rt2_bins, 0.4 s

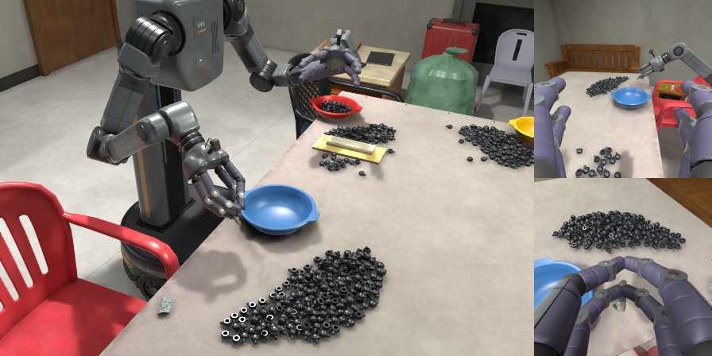R 527 -551 134, 75 -27 -60, -33 -94 1, 0, tips 22 -4 177, 22 8 178, -22 5 176, -22 -8 176. L 548 33 280, 16 -98 -7, -99 -16 -2, 151, tips 22 88 176, 22 -88 176, -22 -88 176, -22 88 176. Camera 1008 -1407 846, -35 76 -54, 90 43 2

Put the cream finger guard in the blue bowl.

0 147 195 127 130 134 154 255 128 128 128 128 128 128 128 128 128 128 128 128 128 128 128 128 128 128 0 128 128 128 128 128 128 128 128 128 128 128 128
